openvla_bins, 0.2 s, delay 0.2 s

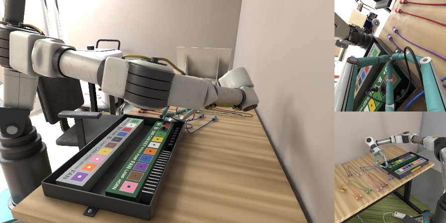R -6 15 772, -83 40 38, 49 85 19, 9, tips 0 -8 199, 11 5 200, -12 5 200. Base. Camera 346, 2 -93 -36

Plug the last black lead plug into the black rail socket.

128 128 128 128 128 128 16 128 131 128 128 129 128 131 127 128 128 128 128
